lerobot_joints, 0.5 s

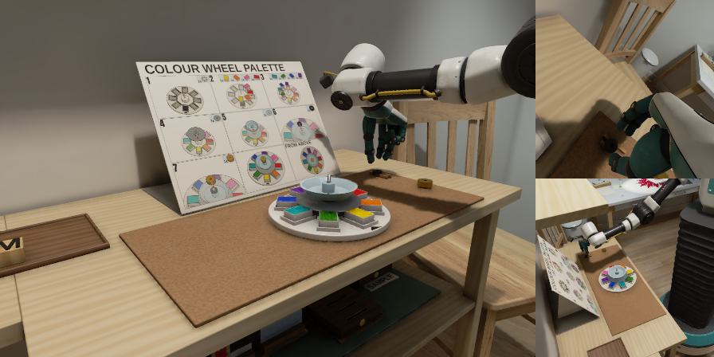R joints 37 24 46 -18 -88 96, 468 -566 56, 0 0 -100, -35 -94 0, 32, tips 15 24 125, 24 70 125, 6 70 125, -10 40 66, -21 39 59. Torso joints 386. Base. Camera 317 296 256, 43 -86 -29, -89 -45 -1
{"j1.pos": 37.0, "j2.pos": 24.0, "j3.pos": 46.0, "j4.pos": -18.0, "j5.pos": -88.3, "j6.pos": 96.3, "grip.pos": 33, "thumb_x.pos": 15.2, "thumb_y.pos": 23.6, "thumb_z.pos": 124.5, "index_x.pos": 23.6, "index_y.pos": 70.0, "index_z.pos": 125.3, "middle_x.pos": 6.1, "middle_y.pos": 70.3, "middle_z.pos": 125.4, "ring_x.pos": -9.9, "ring_y.pos": 40.0, "ring_z.pos": 66.4, "little_x.pos": -20.9, "little_y.pos": 39.4, "little_z.pos": 59.3, "t1.pos": 385.9, "forward.pos": 0.0, "left.pos": 0.0, "turn_left.pos": 0.0}

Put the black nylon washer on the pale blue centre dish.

{"j1.pos": 34.9, "j2.pos": 24.0, "j3.pos": 45.0, "j4.pos": -17.7, "j5.pos": -82.9, "j6.pos": 94.2, "grip.pos": 33, "thumb_x.pos": 15.4, "thumb_y.pos": 23.5, "thumb_z.pos": 124.8, "index_x.pos": 23.3, "index_y.pos": 69.9, "index_z.pos": 125.9, "middle_x.pos": 6.0, "middle_y.pos": 70.4, "middle_z.pos": 125.5, "ring_x.pos": -9.9, "ring_y.pos": 40.0, "ring_z.pos": 66.6, "little_x.pos": -20.7, "little_y.pos": 39.4, "little_z.pos": 59.3, "t1.pos": 385.8, "forward.pos": -0.1, "left.pos": 0.0, "turn_left.pos": 0.0}
